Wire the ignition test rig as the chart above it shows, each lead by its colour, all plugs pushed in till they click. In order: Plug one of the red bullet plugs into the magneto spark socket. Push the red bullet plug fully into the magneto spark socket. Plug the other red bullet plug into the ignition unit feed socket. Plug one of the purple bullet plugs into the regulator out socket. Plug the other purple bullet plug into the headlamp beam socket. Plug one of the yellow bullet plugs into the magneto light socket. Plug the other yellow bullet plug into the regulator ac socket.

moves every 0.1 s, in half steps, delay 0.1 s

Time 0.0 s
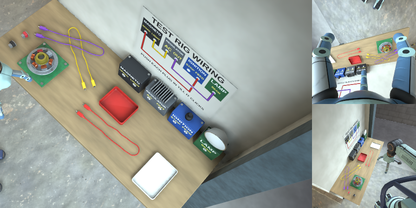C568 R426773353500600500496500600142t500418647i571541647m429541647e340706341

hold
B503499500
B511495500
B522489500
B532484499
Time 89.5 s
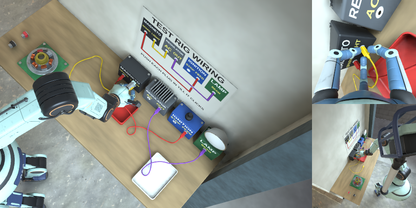C568 R531857396548561563451578461023t500482644i519509645m482509645e469740339

R472464470494500502500i501502501m498502501
R465458466487500505500t500499501i500501501m500500501
R458460466479502507500i499501500
R453466474471500508500t500501500i497499499m502499499
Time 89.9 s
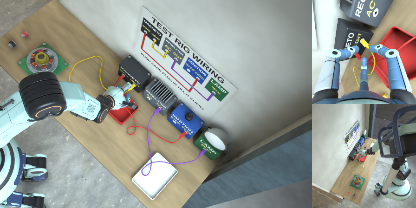C568 R524849389547566558450574456030t500477646i520511647m480511647e462731335

R449478488465496510500t500501500i499500500m501500500
R449488499464492511500
R450494507463490509500m499500500
R453498510464490506500t500499500
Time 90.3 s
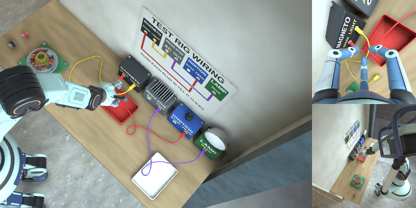C568 R513845386541581541447558438028t500478646i519511647m481511647e450721333

R454504514464490506500
R453506517463490504500
R453506517463488503500
R455506516464488500500
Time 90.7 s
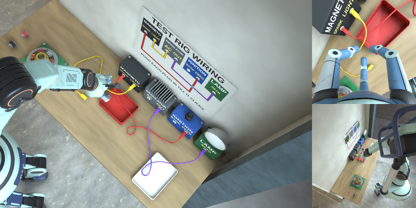C568 R503845388535591521451537421028t500477646i519511647m481511646e443719337

R455506516464488500500
R457506515463490498500
R459506515463490496500
R459506515464488496500
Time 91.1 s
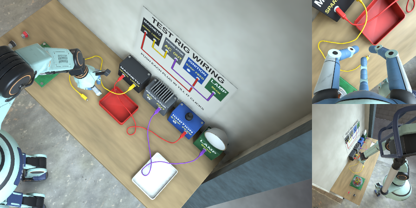C568 R493847390536593498459513410029t500477646i519511647m481511646e440720345

R460508514466488495500
R460510514466490493500
R462512513465490491500
R462514511464490489500
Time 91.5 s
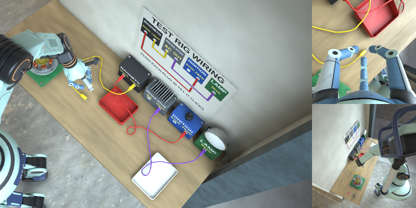C568 R485848393541588477467491406029t500477646i519511647m481511646e438724356

R462518511466490487500
R466526512467490486500
R472538510472490487500
R477544508478492491500
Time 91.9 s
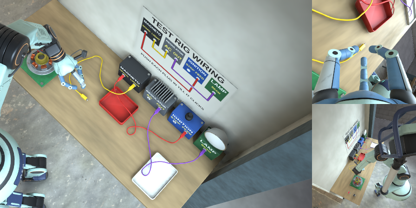C568 R478852395552576460472471409029t500477646i519511647m481511646e434732370

R486540503
R496528501497500499500
R501514497
hold
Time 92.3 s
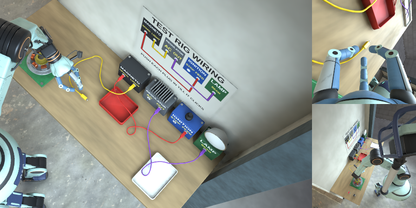C568 R475860396555571455473464411029t500477646i519511647m481511646e433741379

R500500500
hold
R501502497
R507504489
R514508480
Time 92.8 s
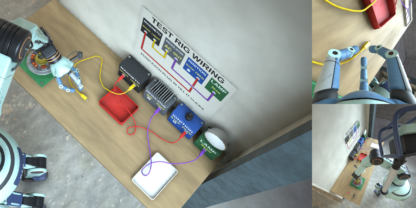C568 R476860395555571455473464410029t500477646i519511647m481511646e433741379

R520514474
R522518471502502499500
R518518474
R513518483
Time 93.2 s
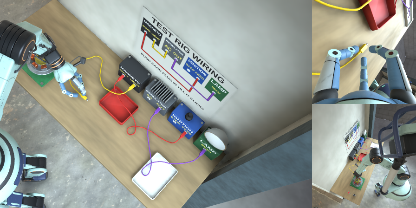C568 R480863389555571456472465410029t500477646i519511647m481511646e437742378

R507520491
R503516497
R501512497
hold
